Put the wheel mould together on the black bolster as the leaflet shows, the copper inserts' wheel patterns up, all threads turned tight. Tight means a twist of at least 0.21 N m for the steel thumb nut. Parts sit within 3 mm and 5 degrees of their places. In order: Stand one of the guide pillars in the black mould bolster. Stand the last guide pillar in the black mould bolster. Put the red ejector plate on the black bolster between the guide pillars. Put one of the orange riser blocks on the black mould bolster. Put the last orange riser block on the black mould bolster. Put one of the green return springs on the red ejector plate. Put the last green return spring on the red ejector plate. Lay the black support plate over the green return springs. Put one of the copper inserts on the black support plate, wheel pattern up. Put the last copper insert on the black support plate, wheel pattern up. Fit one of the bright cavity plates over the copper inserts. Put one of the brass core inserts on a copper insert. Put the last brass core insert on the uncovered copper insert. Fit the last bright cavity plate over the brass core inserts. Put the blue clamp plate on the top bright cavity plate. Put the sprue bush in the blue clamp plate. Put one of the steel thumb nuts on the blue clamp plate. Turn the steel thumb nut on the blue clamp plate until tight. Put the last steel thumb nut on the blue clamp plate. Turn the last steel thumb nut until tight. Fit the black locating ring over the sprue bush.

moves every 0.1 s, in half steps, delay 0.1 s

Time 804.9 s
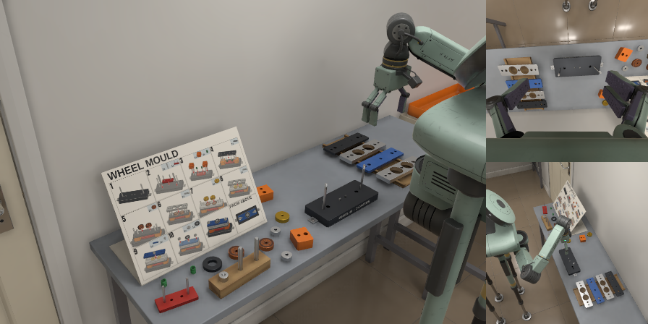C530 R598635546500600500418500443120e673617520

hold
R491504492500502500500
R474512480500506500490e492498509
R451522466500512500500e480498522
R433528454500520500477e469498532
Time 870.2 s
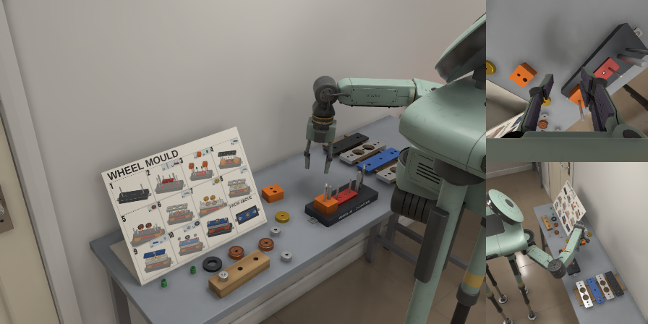C530 R557683563499600501597501476048e647627552

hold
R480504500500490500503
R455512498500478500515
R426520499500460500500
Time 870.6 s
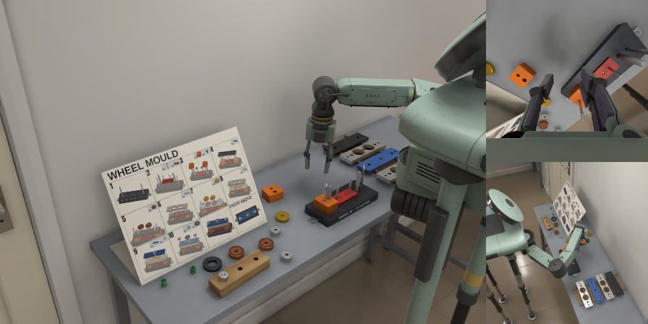C530 R555684563499600500598501481050e643628554

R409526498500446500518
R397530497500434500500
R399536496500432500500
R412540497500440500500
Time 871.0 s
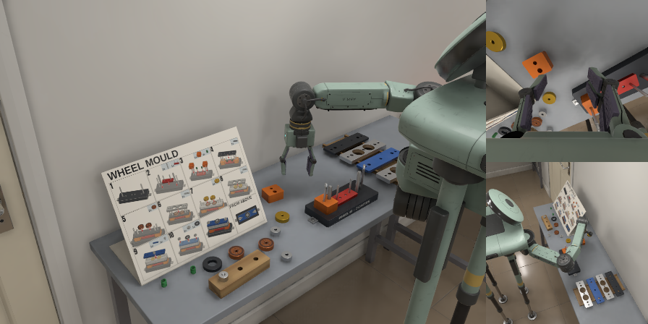C530 R536690563500600500598500521070e623633563

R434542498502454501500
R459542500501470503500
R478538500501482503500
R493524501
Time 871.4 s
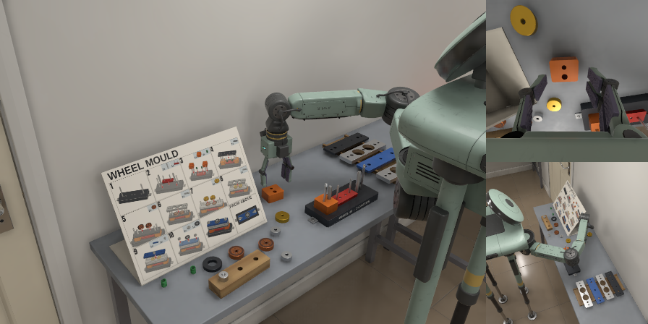C530 R524697563501600500588500547070e614637566

hold
R500500500500500500500
hold
R500502500
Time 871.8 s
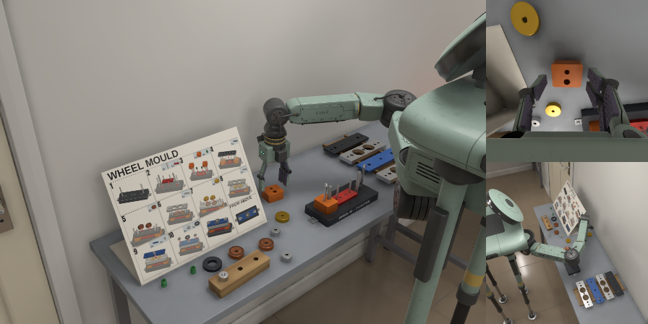C530 R523700563500600500586500550070e613638566

R503510499
R503522499
R502532501
R500534500
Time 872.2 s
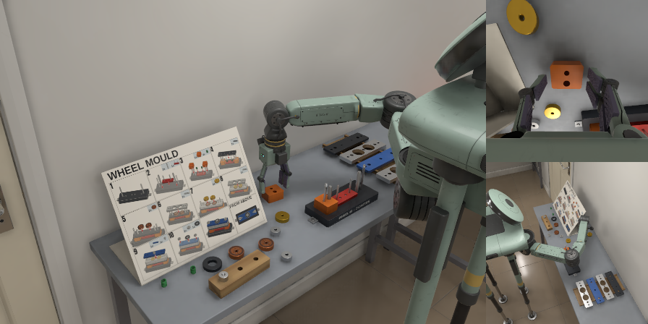C530 R523703563500600500586500550070e613639566

R500528500
R500522500
R500512500
R500504500
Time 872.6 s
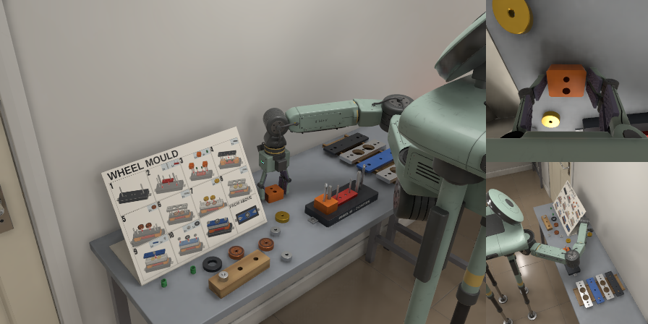C530 R523709563500600500586500550070e613642567

hold
R500500500500500500478
hold
hold
hold
